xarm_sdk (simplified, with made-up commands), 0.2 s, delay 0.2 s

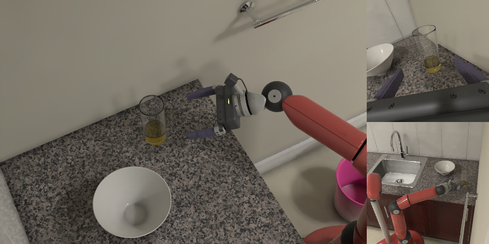R 578 -31 107, 89 31 -33, 33 -95 0, 110. Camera 283 784 1417, 20 -51 -84, -95 -32 -3
arm.set_servo_cartesian([577.9, -31.3, 106.9, 180.0, -70.9, 19.1])
arm.set_gripper_position(850)

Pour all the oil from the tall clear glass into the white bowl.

arm.set_servo_cartesian([610.4, -21.8, 94.7, 180.0, -70.9, 19.1])
